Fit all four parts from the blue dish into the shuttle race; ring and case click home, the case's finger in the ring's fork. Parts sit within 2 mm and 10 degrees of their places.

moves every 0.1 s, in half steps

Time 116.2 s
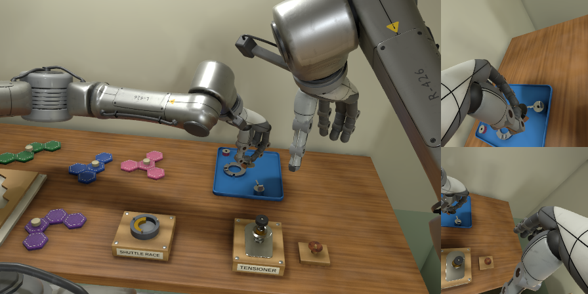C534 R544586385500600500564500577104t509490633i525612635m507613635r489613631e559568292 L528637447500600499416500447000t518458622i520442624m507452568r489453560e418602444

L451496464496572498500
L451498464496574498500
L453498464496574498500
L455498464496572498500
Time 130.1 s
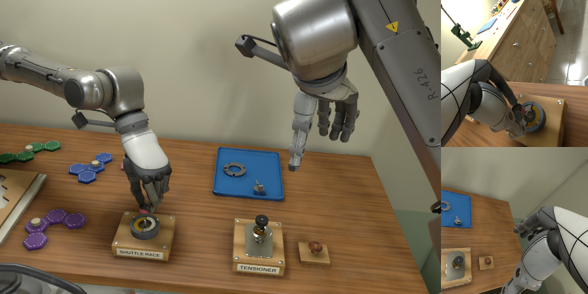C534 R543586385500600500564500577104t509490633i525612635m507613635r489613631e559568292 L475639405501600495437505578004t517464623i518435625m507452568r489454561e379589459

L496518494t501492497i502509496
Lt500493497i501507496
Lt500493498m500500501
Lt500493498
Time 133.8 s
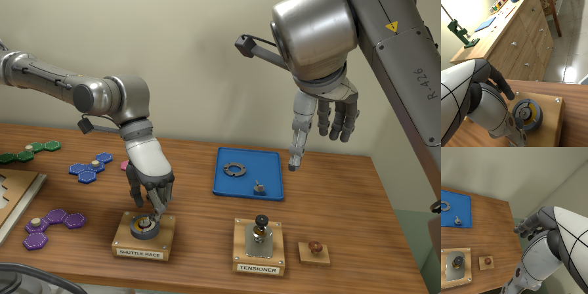C534 R543586385500600500564500577104t509490633i525612635m507613635r489613631e559568292 L477641407497600492434504575023t515477622i517422624m507453578r489456569e381590459

L553464570500450502500t498510506i499489506
L562480583502440502500t498507506e512484501
L565492587502434502500
L565496585504430502500i500499501
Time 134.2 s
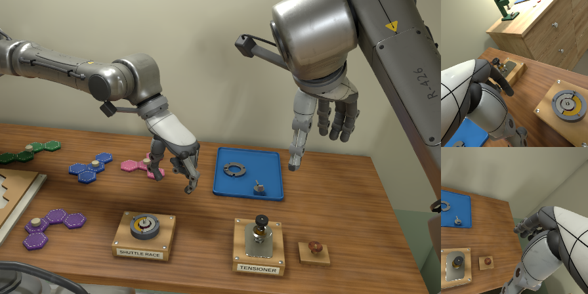C534 R543586385500600500564500577104t509490633i525612635m507613635r489613631e559568292 L489636423498600491410502544039t513487629i516411630m507453580r489457571e382586459

L564500583504428502500
L562498581506428500500
L560498581506428500500
L562500581506428500500
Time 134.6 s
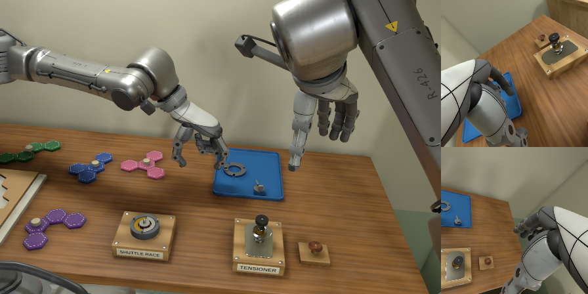C534 R543586385500600500564500577104t509490633i525612635m507613635r489613631e559568292 L502636441500600493400499494039t513487629i516411630m507453580r489457571e390589458

L564502581508428503500
L566506583508428503500
L564516583508432501500e585514471
L560530579508438501500e587516465
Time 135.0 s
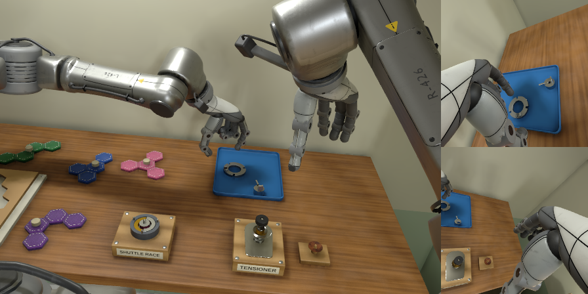C534 R544586385500600500564500577104t509490633i525612635m507613635r489613631e559568292 L516638458500600496415498447039t513487629i516411630m507453580r489457571e405592453

L545548560508450501500e577528462
L529560538508462501500e557534464
L511556517506476500500
L502540504
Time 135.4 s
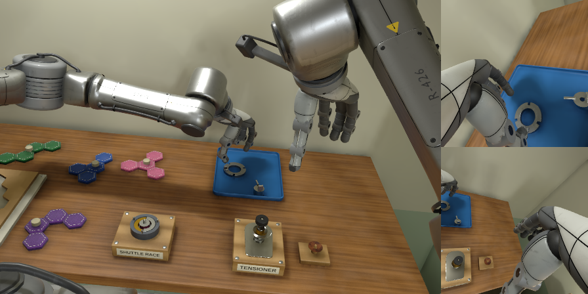C534 R544586385500600500564500577104t509490633i525612635m507613635r489613631e559568292 L523648468500600499433499425039t513487629i516411630m507453580r489457571e416597447

L496522498
hold
hold
L498498500
L498500500
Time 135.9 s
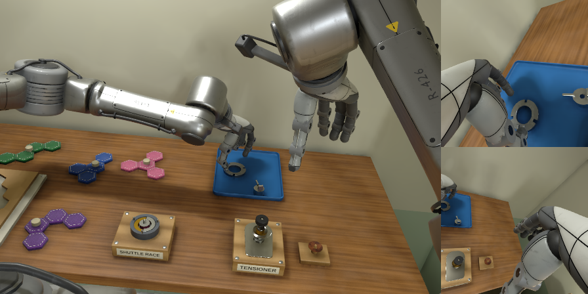C534 R544586385500600500564500577104t509490633i525612635m507613635r489613631e559568292 L523651467500600500434500425039t513487629i516411630m507453580r489457571e416599447

L498510500
L498520500
L498526500
L498524500
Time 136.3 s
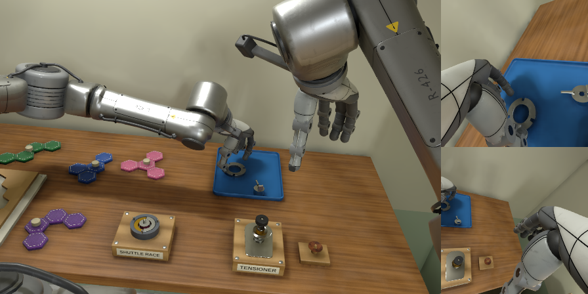C534 R544586385500600500564500577104t509490633i525612635m507613635r489613631e559568292 L524655468500600500434500425039t513487629i516411630m507453580r489457571e417601446

L496520500
L496512500
hold
hold
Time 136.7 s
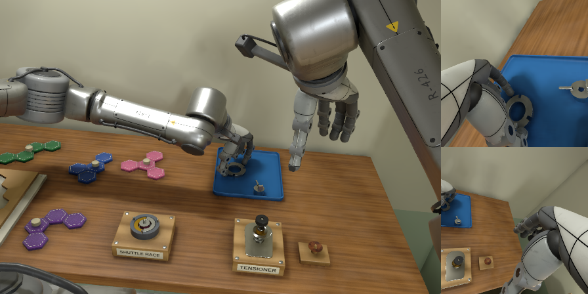C534 R543586385500600500564500577104t509490633i525612635m507613635r489613631e559568292 L524658468500600500434500425039t513487629i516411630m507453580r489457571e417602445

L498502500
hold
Lt500499498i500502498
Lt501495495i500505495
Lt502492494i501508494
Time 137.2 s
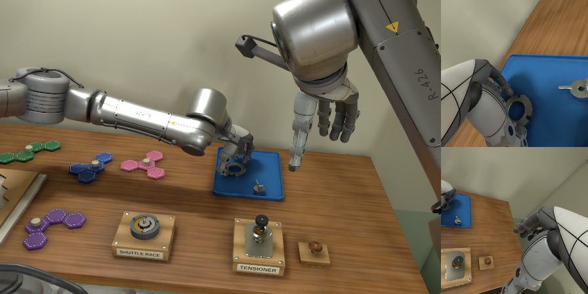C534 R544586385500600500564500577104t509490633i525612635m507613635r489613631e559568292 L524658468500600500434500425035t514485625i516415626m507453580r489457571e417602445

Lt502490496i501509496
Lt500497502i501503501
Lt499498503i500504500m500500498r500500498
Lt500496501i501504500m500500497r500500497
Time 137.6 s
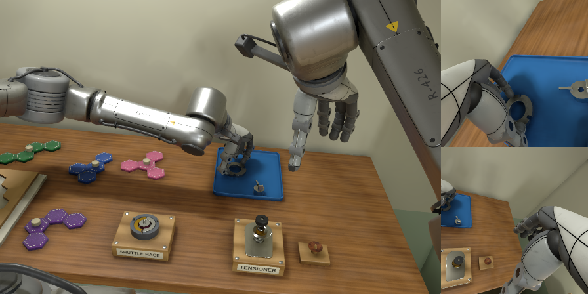C534 R543586385500600500564500577104t509490633i525612635m507613635r489613631e559568292 L524658468500600500434500425029t514481626i517419625m507453579r489457570e417602445

Lt500496499i501505498m500500496
L496500500t500494499i501506498r500499497
L496498498t500493499i500507498m500500497
Lt500492498i500508497r500499498
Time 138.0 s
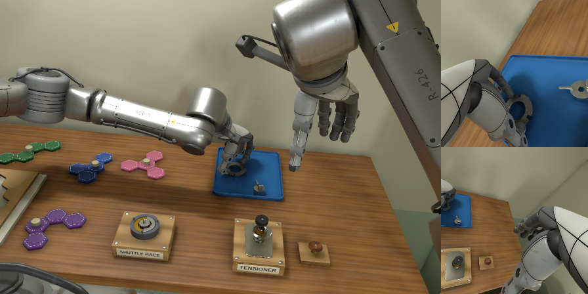C534 R544586385500600500564501577104t509490633i525612635m507613635r489613631e559568292 L524658468500600500434500425029t514481625i516419625m507452575r489456566e417602445

L498496498t500491498i501509497m500500498r500500498
L498494500t500490498
Lt501489498i502511497m500500499r500500499
Lt501488498m500500499r500499499
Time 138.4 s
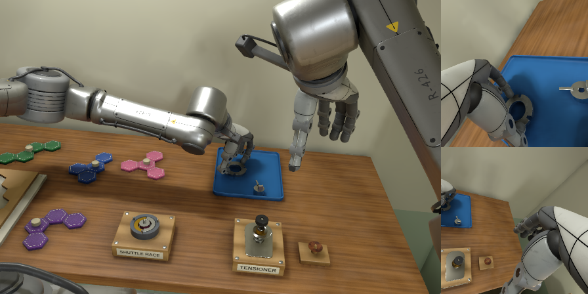C534 R544586385500600500564500577104t509490633i525612635m507613635r489613631e559568292 L524657468500600500434500425029t514481625i517419624m507452573r489456565e417602445

Lt501487497i502512496m500500498r500499499
Lt501486497i502513496r500499499
L496494500t501485497i502514496r500500499
L496476500t501485496i502515495m500500499r500500499
L496454496500504498500t501484496r500500499
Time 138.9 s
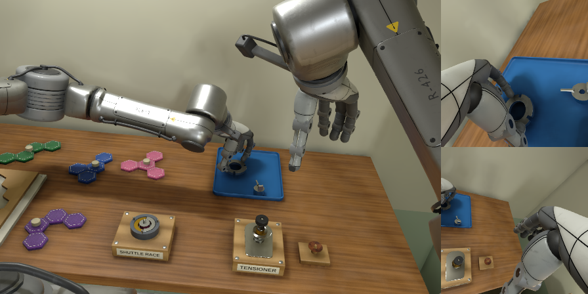C534 R544586385500600500564500577104t509490633i525612635m507613635r489613631e559568292 L524654468500600500434500425029t514481625i517419624m507452571r489455563e416601446

L487430485500520500500t501483496i502516495m500499498r500499499e480458522
L474418470500538502500t501482496i502517494r500499499
L456424448500554502500t501481496i502518494r500500499
L440446427498564502500t501480495m500500499r500500499
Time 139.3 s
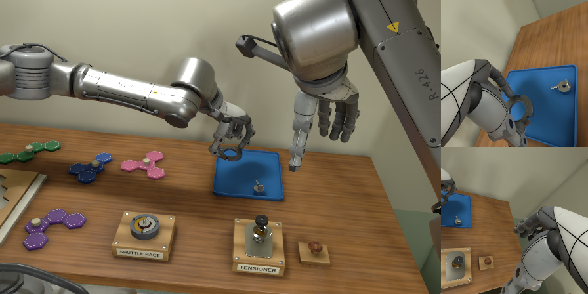C534 R544586385500600500564500577104t509490633i525612635m507613635r489613631e559568292 L518640460500600501415500447030t514481625i517419624m507451569r489454562e409593452

L432470416498572502500t501479495i503519493r500500499
L433486414496574502500t501479495m500500499e432478525
L433496414496576502500t501479495r500500499e440476519
L434498417496576504500t501479495
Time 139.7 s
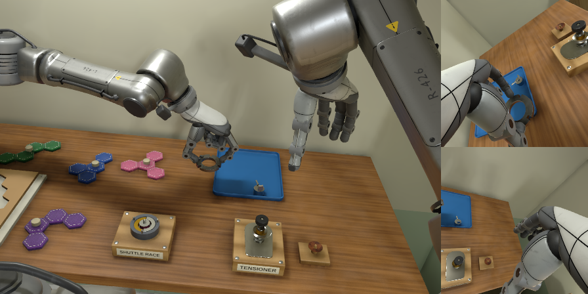C534 R543586385500600500564500577104t509490633i525612635m507613635r489613631e559568292 L504637443499600501400499497030t514481625i517419624m507452568r489454561e393588457

L434500419496576504500t501479495
L434500417496576504500t501479495
L435498415496574502500t501479495
L433498412494574502500t501479495
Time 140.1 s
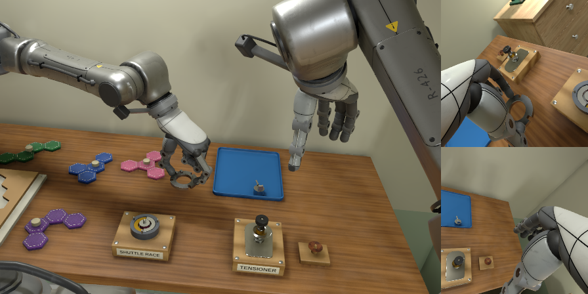C534 R543586385500600500564500577104t509490633i525612635m507613635r489613631e559568292 L491638425498600501412498548030t514481625i517419624m507452568r489454560e386584459

L431500410494572504500t501479495
L429502408496568504500t501479495
L434506417496558504500t501479495
L445512431496544504500t501479495i503519494
